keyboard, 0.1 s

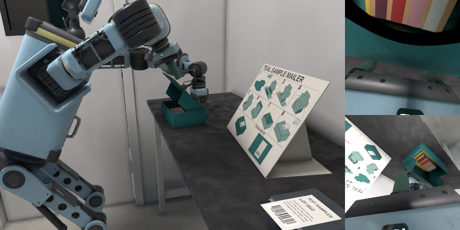R 12 167 1047, 42 89 19, -84 31 44, 0. L 112 381 1252, 0 100 -1, -28 1 96, 104. Base. Camera 1235, -1 30 95, 100 5 0

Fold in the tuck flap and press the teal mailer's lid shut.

R> a12 r5 w17 k3 q7 l1
